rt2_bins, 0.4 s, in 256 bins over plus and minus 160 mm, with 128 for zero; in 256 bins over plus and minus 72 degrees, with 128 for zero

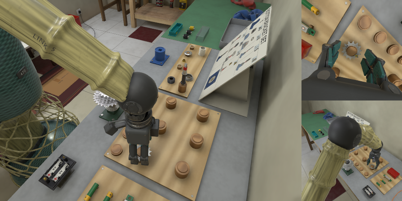R 768 -278 57, -1 1 -100, -4 100 1, 70. Camera 838 -535 546, -10 68 -73, 99 14 -1

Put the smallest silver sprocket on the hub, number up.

0 128 128 120 128 128 128 96
